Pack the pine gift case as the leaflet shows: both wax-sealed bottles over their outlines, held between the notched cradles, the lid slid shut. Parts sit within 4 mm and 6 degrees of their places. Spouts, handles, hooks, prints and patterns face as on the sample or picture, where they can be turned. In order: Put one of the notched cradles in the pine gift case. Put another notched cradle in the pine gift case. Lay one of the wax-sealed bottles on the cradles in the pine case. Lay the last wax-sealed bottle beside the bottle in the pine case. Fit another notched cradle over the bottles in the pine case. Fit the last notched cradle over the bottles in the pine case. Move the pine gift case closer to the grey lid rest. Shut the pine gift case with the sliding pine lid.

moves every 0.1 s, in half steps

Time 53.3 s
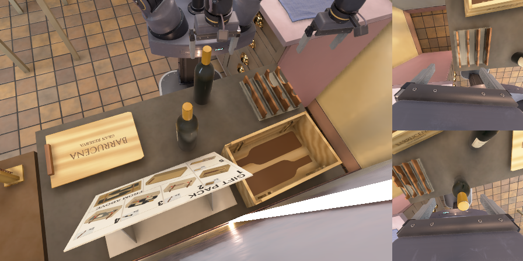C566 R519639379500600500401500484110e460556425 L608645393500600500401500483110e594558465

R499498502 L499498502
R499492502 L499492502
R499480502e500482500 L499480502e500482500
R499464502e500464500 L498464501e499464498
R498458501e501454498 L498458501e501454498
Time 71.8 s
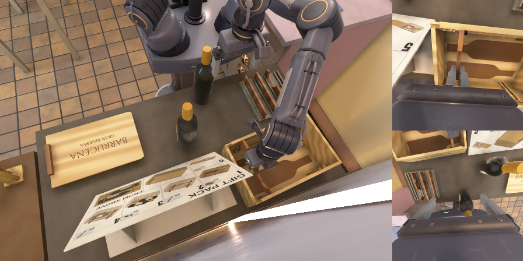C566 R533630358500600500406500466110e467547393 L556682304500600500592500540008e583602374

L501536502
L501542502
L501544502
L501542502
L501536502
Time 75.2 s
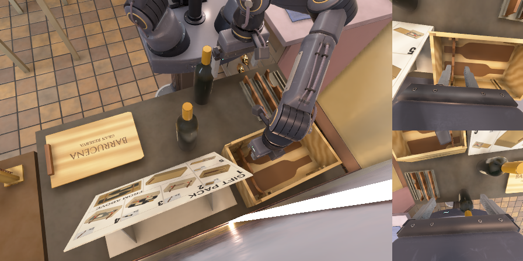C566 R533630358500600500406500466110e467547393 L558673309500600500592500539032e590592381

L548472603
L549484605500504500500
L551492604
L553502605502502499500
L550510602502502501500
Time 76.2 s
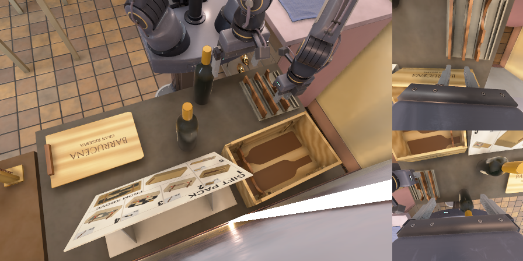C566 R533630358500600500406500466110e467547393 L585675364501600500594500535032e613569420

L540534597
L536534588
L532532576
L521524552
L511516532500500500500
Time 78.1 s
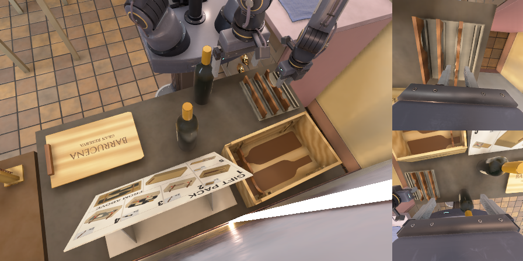C566 R533630358500600500406500466110e467547393 L595688386500600500594500534032e617567430

L498548501
L498546501
L498534501
L499526502
L499520502
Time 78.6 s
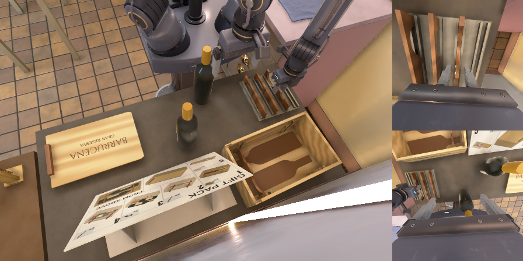C566 R533630358500600500406500466110e467547393 L595698386500600500594500534032e619574422

L498510501
hold
hold
L501498502
L501498502500500500468e507504504
hold
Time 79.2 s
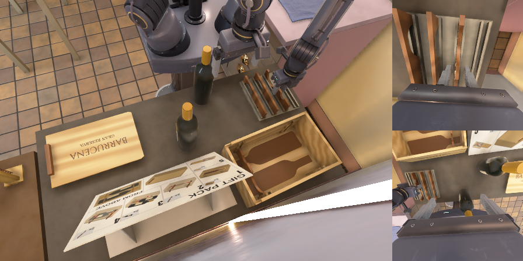C566 R533630358500600500406500466110e467547393 L595699386500600500594500534032e620575421

L498500501
hold
hold
hold
hold
hold
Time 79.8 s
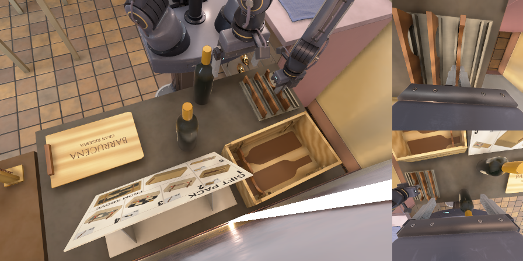C566 R533630358500600500406500466110e467547393 L595699386500600500594500534008e621575421

L499486502
L499470502
L499446502
L498424501
L501406489498500499500
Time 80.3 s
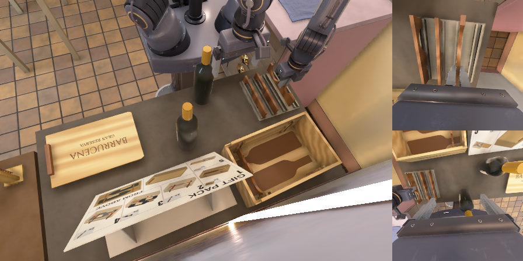C566 R534630358500600500406500466110e467547393 L595686386500600500594500534008e618568429

L505398476495500497500
L506400457493498496500
L506406436493498496500
L505426417494498495500
L507446402495498497500
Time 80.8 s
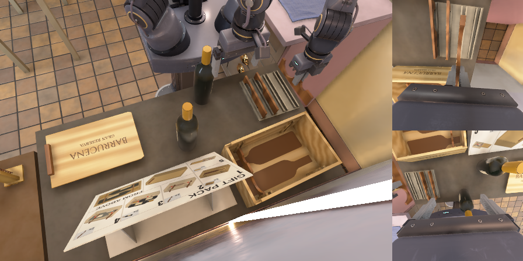C566 R533630358500600500406500466110e467547393 L597664370504600494594498535008e611560437

L511472393498496499500
L515490392
L516502389498496501500
L517510393
L519516394500498500500
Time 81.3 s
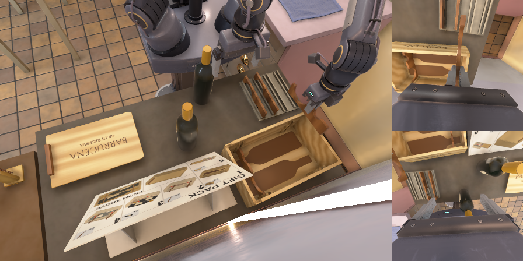C566 R534630358500600500406500466110e467547393 L601662344503600494593499538008e615571417

L519520394500498500500
L518522405
L516522418498498501500
L512518442498498501500
L507514467500498500500
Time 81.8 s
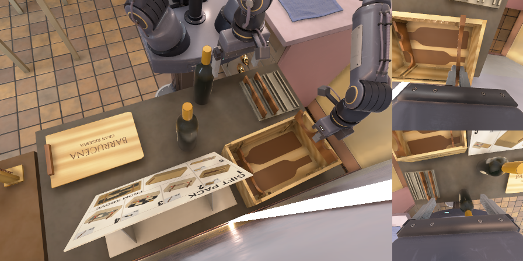C566 R533630358500600500406500466110e467547393 L606668320502600495592500539008e613586399

L503506489
hold
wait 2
L498498501
hold
L496502501498500501500
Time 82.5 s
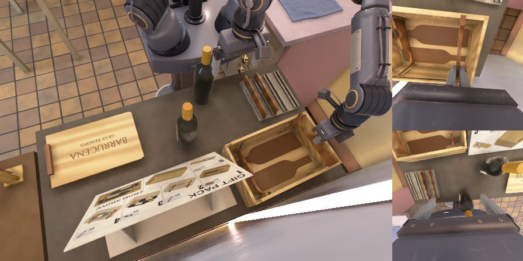C566 R533630358500600500406500466110e467547393 L606669319502600495592500540008e612588397

L497506503
L499510502
L499512502
L497512505
L495510510
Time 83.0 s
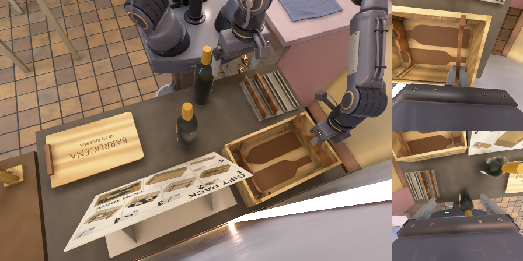C566 R533630358500600500406500466110e467547393 L606672320502600494592500540008e613588397

L496512507
L499514502502500501500
L500518500504500501500
L498520501505500503500
L500524500505500503500
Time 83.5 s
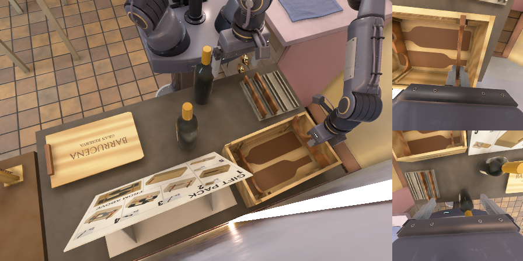C566 R533630358500600500406500466110e467547393 L605677320501600497592501540008e613591395

L500528500507500502500
L500532500e502532485
L498532501
L500536500
L498538501
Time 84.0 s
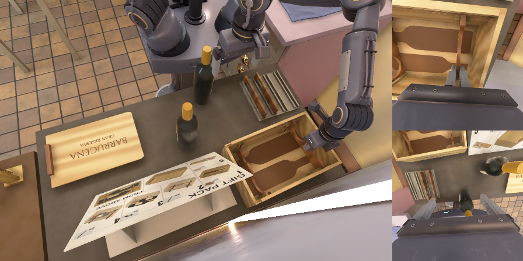C566 R533629358500600500406500466110e467547393 L606687319500600500592500540008e613598392

L499542502
L499542502
L499540502
L498532501
L498526501
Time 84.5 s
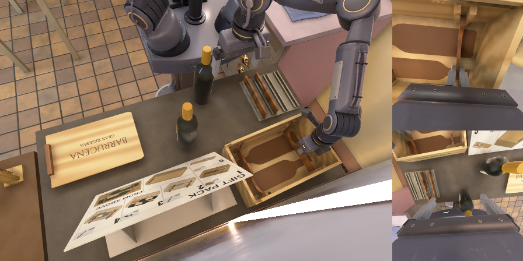C566 R533630358500600500406500466110e467547393 L606697320500600500592500540008e614603390

L500518500
L499512502
L499506502
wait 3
L499500502500500500514
hold
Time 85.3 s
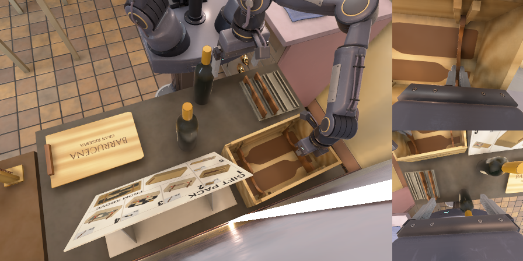C566 R533630358500600500406500466110e467547393 L606700320500600500592500540008e614605389

L499498502
hold
hold
hold
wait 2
R493504498504502499500 L498486501
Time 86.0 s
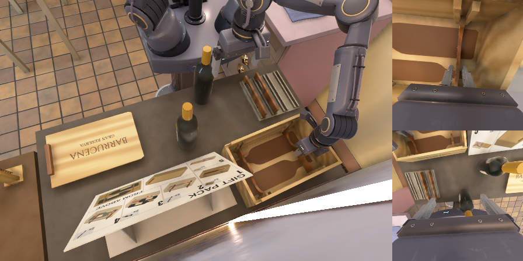C566 R533630358500600500406500466110e467547393 L606700320500600500592500540022e614605389

R489512491508506498500 L498470501
R485522475513512494500 L498446501
R485530456519518493500 L499424502
R491532434523522491500 L500402500
R499530417526524490500 L499390502500496500500
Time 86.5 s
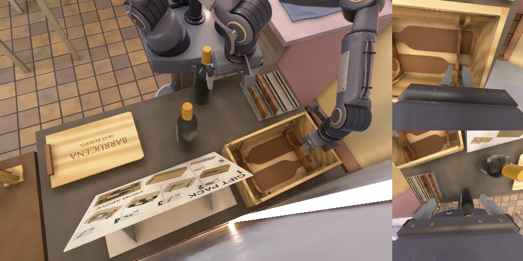C566 R531636348505599513403508479110e469550386 L606684320500600500592500540022e613597392

R502524408528526490500 L497394518500484500500
R500520406528526490500 L492404536501470502500
R495516410528524490500 L491410557501462502500
R488512416528524488500 L491416569501460502500e506434565
R480510423528524488500 L492418579501460502500
